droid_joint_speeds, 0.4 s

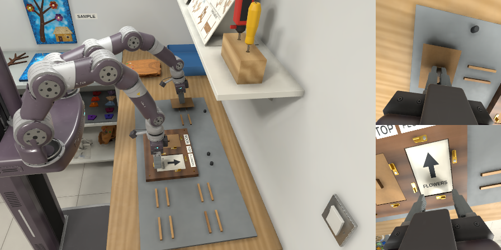R joints -17 28 46 80 -2 26 20, 434 -76 855, 0 -2 -100, 0 -100 2, 67. L joints 18 75 -10 68 4 39 -21, 603 358 850, 15 0 -99, 1 -100 0, 11. Torso joints 734. Base. Camera 398 -914 1709, 15 77 -62, 99 -16 3

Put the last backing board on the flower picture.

[0.48, -0.24, -0.11, 0.11, 0.02, 0.16, -0.49, 0.85, -0.33, -0.46, 0.14, 0.58, -0.01, -0.22, 0.30, 0.92, 0.000, 0.000, 0.000, 0.000]
